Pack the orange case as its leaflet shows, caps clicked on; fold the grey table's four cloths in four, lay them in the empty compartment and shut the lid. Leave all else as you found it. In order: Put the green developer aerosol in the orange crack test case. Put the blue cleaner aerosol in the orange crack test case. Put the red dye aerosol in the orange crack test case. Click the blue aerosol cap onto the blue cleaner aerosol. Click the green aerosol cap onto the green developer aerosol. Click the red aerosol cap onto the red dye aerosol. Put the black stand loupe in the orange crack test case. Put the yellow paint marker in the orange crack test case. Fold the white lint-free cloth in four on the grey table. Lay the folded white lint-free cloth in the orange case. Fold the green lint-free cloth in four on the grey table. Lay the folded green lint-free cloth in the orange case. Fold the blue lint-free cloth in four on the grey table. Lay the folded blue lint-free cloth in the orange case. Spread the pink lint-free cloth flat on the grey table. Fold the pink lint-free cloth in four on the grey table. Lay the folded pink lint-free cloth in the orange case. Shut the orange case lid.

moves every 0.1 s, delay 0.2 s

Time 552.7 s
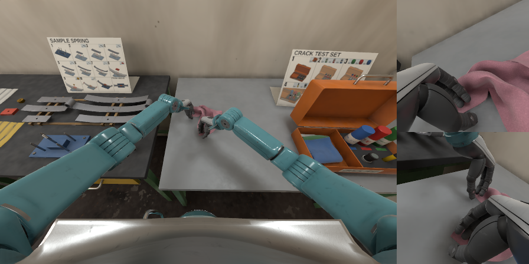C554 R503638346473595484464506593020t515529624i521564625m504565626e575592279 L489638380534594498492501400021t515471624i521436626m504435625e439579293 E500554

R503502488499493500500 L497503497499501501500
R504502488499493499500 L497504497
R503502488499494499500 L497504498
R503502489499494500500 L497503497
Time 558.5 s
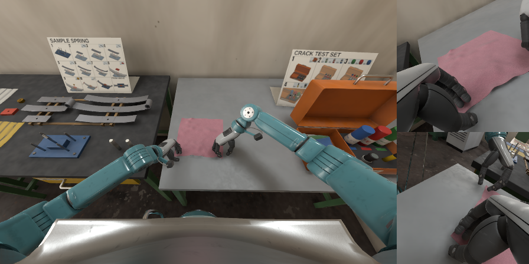C554 R528638318509595470401507492020t515529624i521564625m504564625e589583282 L475638316534594497490500401020t515471624i521436626m504435625e398597248 E500554

R501502490e508499495 L501502488
R501502491 L500502490m500501500
R500501492m500502502 L500502491
R500501493500500500500 L500502493
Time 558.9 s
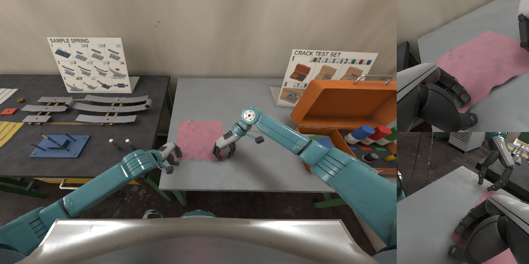C554 R529638314509595470401507491020t515529624i521564625m504564625e592583280 L476638311534594497490500401020t515471624i521436626m504435626e398597245 E500554

L500502495
hold
hold
R500502499
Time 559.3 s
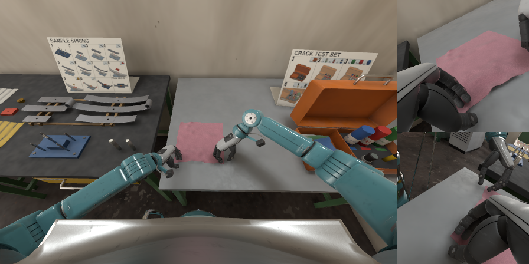C554 R529638312509595470401507491020t515529624i521564625m505564626e594583279 L476638309534594497490500401020t515471624i521436626m504436625e397597243 E500554

hold
Rm499503501
R501502500 L500502498
R502502501
R503502501 L500502498
R504502502 L499502498
R504502502 L499502497m499499500
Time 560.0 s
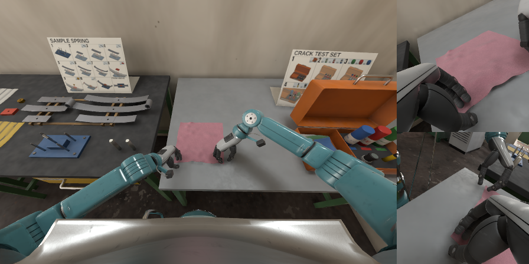C554 R529638312509595470401507491020t515529624i521564625m504564625e594583279 L476638309534594497490500401020t515471624i521436626m504436625e397597243 E500554

R504502502 L499502497
R504502502
R503502502m500501501 Lm500500501
R502502502
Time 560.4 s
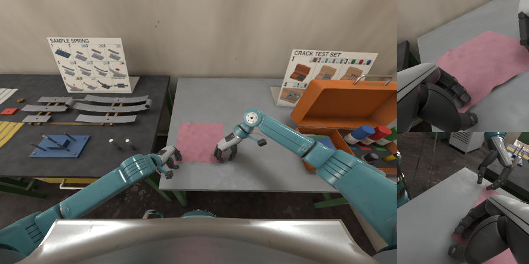C554 R530638312509595470401506491020t515529624i521564625m504566626e594583278 L476638308534594497490500401020t515471624i521436626m504436625e397597242 E500554

Rm500500501
L500502498
hold
hold
